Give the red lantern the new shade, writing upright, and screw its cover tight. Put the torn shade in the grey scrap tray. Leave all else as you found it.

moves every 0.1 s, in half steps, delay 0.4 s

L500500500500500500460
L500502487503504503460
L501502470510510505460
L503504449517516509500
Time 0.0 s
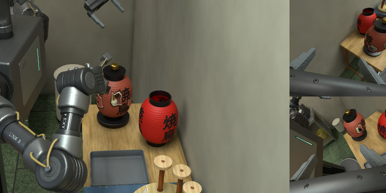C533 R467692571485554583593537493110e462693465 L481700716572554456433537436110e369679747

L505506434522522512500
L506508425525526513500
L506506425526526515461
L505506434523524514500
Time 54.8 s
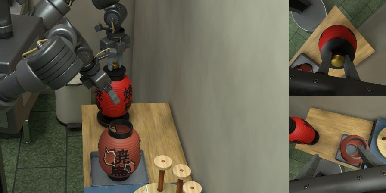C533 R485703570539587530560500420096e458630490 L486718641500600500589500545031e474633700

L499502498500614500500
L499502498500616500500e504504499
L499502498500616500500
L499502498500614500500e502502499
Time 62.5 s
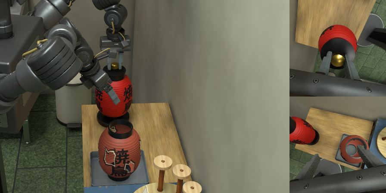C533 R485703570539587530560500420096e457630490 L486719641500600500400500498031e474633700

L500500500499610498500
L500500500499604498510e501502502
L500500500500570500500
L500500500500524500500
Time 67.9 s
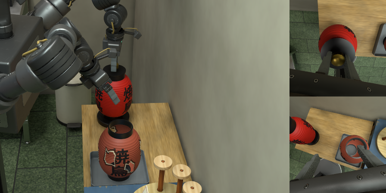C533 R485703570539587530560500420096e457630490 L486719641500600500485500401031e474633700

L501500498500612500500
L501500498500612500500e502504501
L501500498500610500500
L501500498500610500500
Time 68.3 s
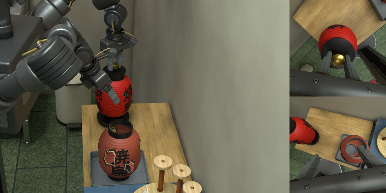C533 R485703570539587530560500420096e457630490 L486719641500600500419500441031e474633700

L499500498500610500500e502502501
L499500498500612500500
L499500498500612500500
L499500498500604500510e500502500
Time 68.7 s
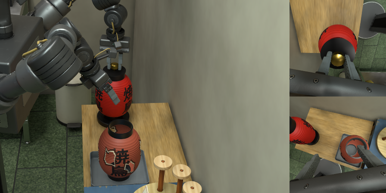C533 R485703570539587530560500420096e457630490 L487719641500600500402500518031e475634700

L499500498500570500500
L499500498500524500500
L498500499500462500500
L498500501500414500500e501500502
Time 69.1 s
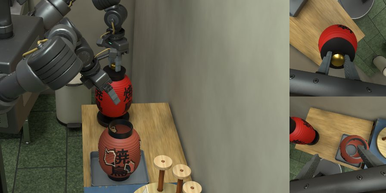C533 R485703570539587530560500420096e457630490 L487719641500600500444500583031e474633700

L500500500500392500500
L500500500500388500500e502502501
L500500500500388500500
L500500500500388500500
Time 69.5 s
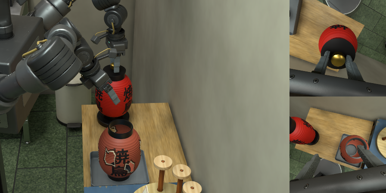C533 R485703570539587530560500420096e457630490 L487719641500600500462500592041e474634700

L500500500500388500500e501502502
L500500500499388498500
L500500500499388498500e501504504
L500500500500388500500
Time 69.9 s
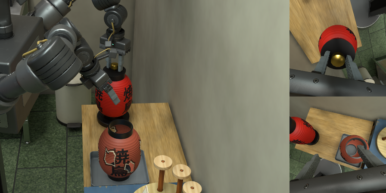C533 R485703570539587530560500420096e457630490 L487719641500600500404500528041e474633699

L498500501498388501500
L500500500500388500500e501500502
L500500500500386500500
L500500500500386500500e504502499
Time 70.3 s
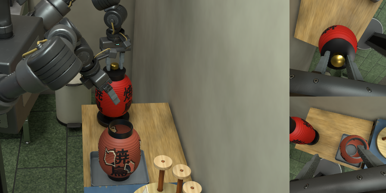C533 R485703570539587530560500420096e457630490 L487719641500600500409501458041e474634700

L500498500500388500500
L500500500500388500500e502502499
L500500500500388500500
L500500500500388500500e500502500
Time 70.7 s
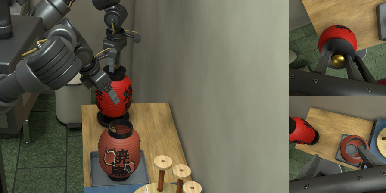C533 R485703570539587530560500420096e457630490 L487719641500600500478500403041e474634700

L500498500500388500500
L498500499500388500500e502502501
L498500499500388500500
L500500500500388500500
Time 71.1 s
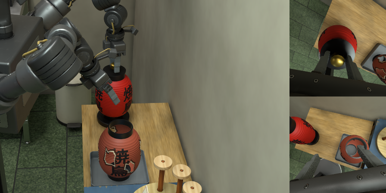C533 R485703570539587530560500420096e457630490 L487719641500600500555500416041e474634700

L500500500500388500500e501502502
L500500500500388500500
L500500500500388500500
L500498500500396500460e501500502
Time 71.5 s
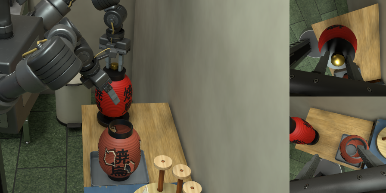C533 R485703570539587530560500420096e457630490 L486719641500600500596500472041e475634700

L500500500498436501500
hold
L500500500500498500500
hold
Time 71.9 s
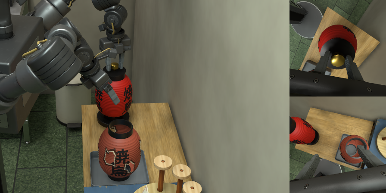C533 R485703570539587530560500420096e457630490 L487719641500600500586500551041e474633699

hold
hold
hold
L500500500500546500500
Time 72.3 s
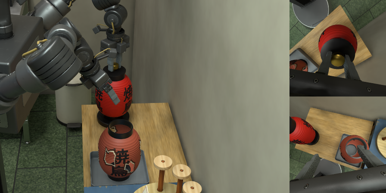C533 R485703570539587530560500420096e457630490 L487719641500600500568500573031e475634700

L500500500500590500500e500500500
L500500500500608500500
L500500500500610500500e502502499
L500500500500612500500
L500500500500612500500e502502499
L500500500500610500500
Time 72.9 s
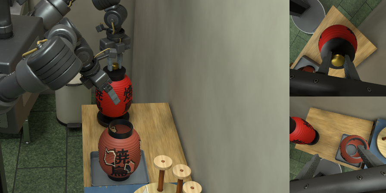C533 R485703570539587530560500420096e457630490 L487719641500600500588500548031e474633700

L500500500500610500500e502502501
L500500500500612500500
L500500500500612500500e500502500
L502500499499612498500
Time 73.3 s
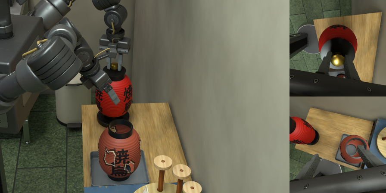C533 R485703570539587530560500420096e457630490 L486719641500600500595500470031e474633700

L502500499499612498500e501502502
L502500499500610500500
L502500499500610500500e502502501
L502500499499612498500
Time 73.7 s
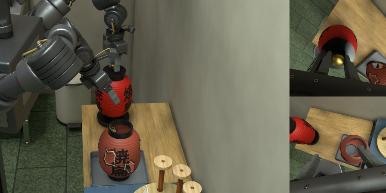C533 R485703570539587530560500420096e457630490 L486719641500600500536500407031e474634700

L502500499499612498500e501502502
L502500499500612500500
L502500499500610500500e500502500
L501502498500612500500
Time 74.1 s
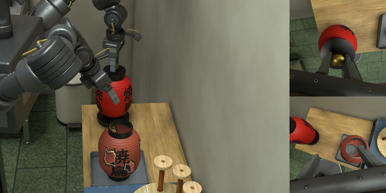C533 R485703570539587530560500420096e457630490 L486719641500600500467500406031e475634700

L501500498500612500500e501502502
L499502498500610500500
L499502498500612500500e502502501
L499502498500612500500
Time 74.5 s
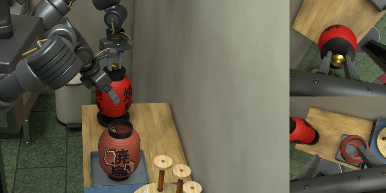C533 R485703570539587530560500420096e457630490 L486719641500600500409500458031e475634700

L499502498500612500500e502502501
L499502498500612500500
L499502498500606500510e502504501
L499502498500570500500
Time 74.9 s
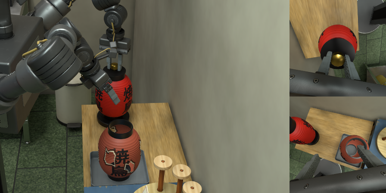C533 R485703570539587530560500420096e457630490 L487719641500600500411500546031e475634700

L499500498500522500500
L500500500500462500500
L500500500500414500500e501500502
L500500500500390500500
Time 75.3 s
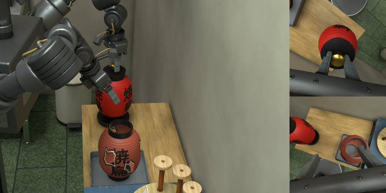C533 R485703570539587530560500420096e457630490 L487719641500600500460500592031e475634700

L500500500500388500500e501502502
L500500500500386500500
L498500501500386500500e501502502
L498498501500386500500
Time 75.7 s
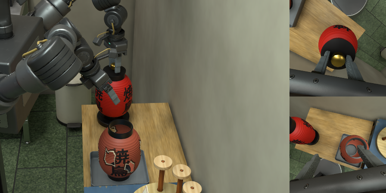C533 R485703570539587530560500420096e457630490 L487719641500600500437500577041e475634700

L500500500500386500500e502502501
L500500500500388500500
L500500500500388500500e501502502
L500500500500386500500
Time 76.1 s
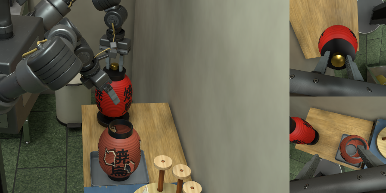C533 R485703570539587530560500420096e457630490 L487719641500600500401500517041e475634700

L500500500500386500500e500500500
L500498500500388500500
L500500500500388500500e501502502
L500500500500388500500
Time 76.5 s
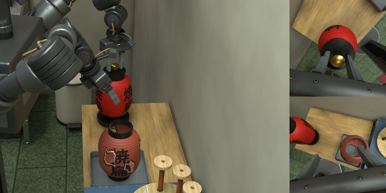C533 R485703570539587530560500420096e457630490 L487719641500600500420500440041e475634700

L500500500500388500500e502502499
L500500500500386500500
L498500501500386500500e502502499
L498500501500388500500
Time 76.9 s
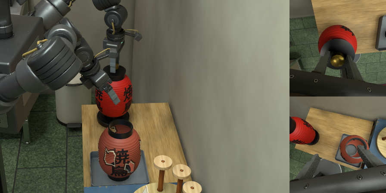C533 R485703570539587530560500420096e457630490 L487719641500600500490500401041e475634700

L500500500500388500500e500500500
L500500500500386500500
L500500500500386500500e502502499
L500498500500388500500
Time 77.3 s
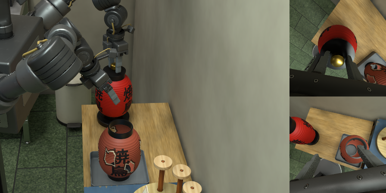C533 R485703570539587530560500420096e457630490 L487719641500600500566500424041e475634700

L500500500500388500500e502502499
L500500500500388500500
L499500498498394501460e501502502
L499498498498434501500
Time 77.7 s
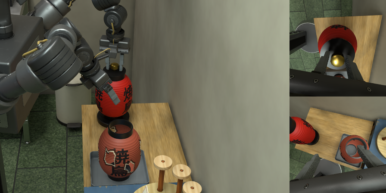C533 R485703570539587530560500420096e457630490 L487719641500600500600500496041e475634700

hold
hold
L498500501
hold
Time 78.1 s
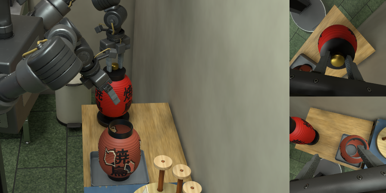C533 R485703570539587530560500420096e457630490 L487719641500600500573500568041e475633700

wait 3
L498500501500548500500
L498500501500594500500e502502499
L498500501502612499500
L500500500502616499500e502502499
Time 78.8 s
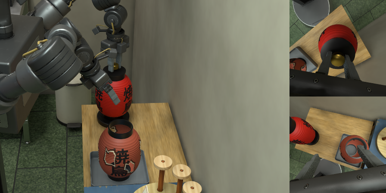C533 R485703570539587530560500420096e457630490 L487719641500600500566500575031e475634700

L501500502502616499500
L501500502502616499500e502502499
L501500502502616499500
L501500502502618499500e502500499
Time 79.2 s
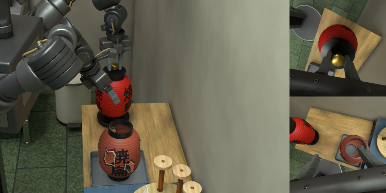C533 R485703570539587530560500420096e458630490 L487719641500600500597500522031e475634700

L501500502499618498500
L502500501499616498500e500500500
L502500499499616498500
L502500499499616498500e502502499
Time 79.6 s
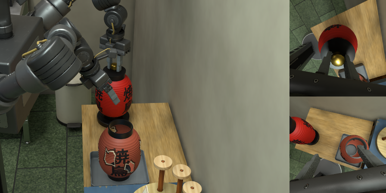C533 R485703570539587530560500420096e457630490 L486719641500600500575500434031e475634700

L502500499499618498500
L502500499499618498500e501502502
L502500499499616498500
L502500499499616498500e501502502
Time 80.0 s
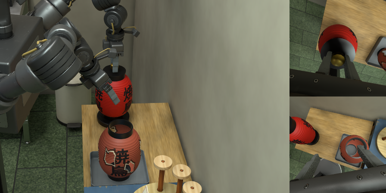C533 R485703570539587530560500420096e457630490 L486719641500600500512500401031e475634700

L501502498499616498500
L501504498500612500500e502504501
L501504498500594500500
L501506498500576500500
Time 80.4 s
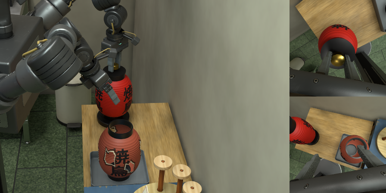C533 R485703570539587530560500420096e457630490 L486719641500600500434500425031e475634700

L501506498500566500500e504504501
L501506498500564500500
L499506498500564500500
L499506498500564500500e502504501
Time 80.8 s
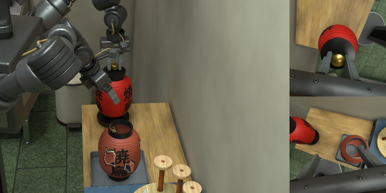C533 R485703570539587530560500420096e457630490 L486719641500600500401500489031e475634700

L499506498500564500500
L500500500500498500500
hold
hold
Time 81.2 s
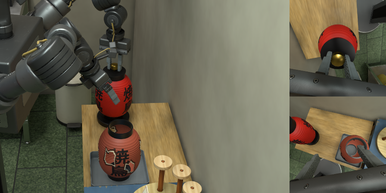C533 R485703570539587530560500420096e457630490 L487719641500600500408500540031e475634700

hold
hold
L500504500500506500500
L500508500500516500500e508510500
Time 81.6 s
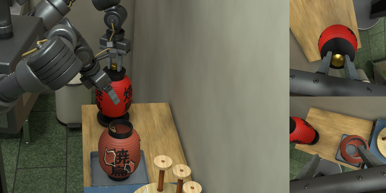C533 R485703570539587530560500420096e457630490 L487719641500600500408500540031e474634700

L500510500500526500500e511512501
L500510500500532500500
L500510500500530500500
L500510500500524500500
L500510500500516500500
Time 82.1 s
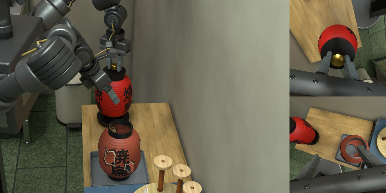C533 R485703570539587530560500420096e457630490 L487720641500600500411500545031e475634700

hold
hold
L500506500501504502540
L500504500501504502540
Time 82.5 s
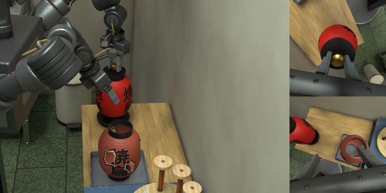C533 R485703570539587530560500420096e458630490 L487720641501600500420500560031e475634700

L500502500500504500540
L500500500500504500540
L500496500500502500540
L498490501500500500540
L498468501500500500529
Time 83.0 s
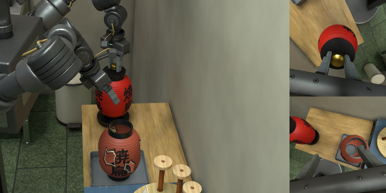C533 R485703570539587530560500420096e457630490 L487720641500600501420500561038e475634700

L498444501499500498500
L484426503497500490500e453464519
L468420506495500478500e439462531
L455432510493500471500
